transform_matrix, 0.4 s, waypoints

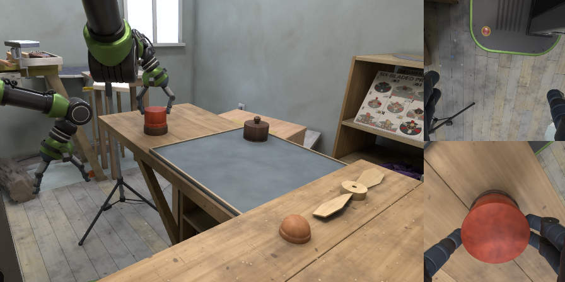R 442 233 885, -1 0 -100, -84 54 1, 70, tips 0 -43 145, 12 44 146, -12 44 146. L 101 222 699, 0 0 -100, -100 0 0, 126, tips 0 75 145, 12 -74 147, -12 -74 147. Base. Camera -68 -714 1196, 59 72 -37, 78 -62 4
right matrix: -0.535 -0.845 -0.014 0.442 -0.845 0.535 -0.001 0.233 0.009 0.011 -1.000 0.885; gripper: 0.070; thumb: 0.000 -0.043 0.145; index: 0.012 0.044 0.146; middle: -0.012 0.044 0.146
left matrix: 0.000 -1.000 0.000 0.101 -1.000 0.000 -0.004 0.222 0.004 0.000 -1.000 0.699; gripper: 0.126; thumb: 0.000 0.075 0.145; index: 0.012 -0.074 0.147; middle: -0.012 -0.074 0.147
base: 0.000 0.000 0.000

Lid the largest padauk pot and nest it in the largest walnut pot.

right matrix: -0.539 -0.842 -0.014 0.444 -0.842 0.539 0.000 0.235 0.007 0.012 -1.000 0.875; gripper: 0.055; thumb: 0.000 -0.009 0.136; index: 0.012 0.014 0.141; middle: -0.012 0.014 0.141
left matrix: 0.000 -1.000 0.000 0.101 -1.000 0.000 -0.003 0.221 0.003 0.000 -1.000 0.700
base: 0.001 0.000 0.000
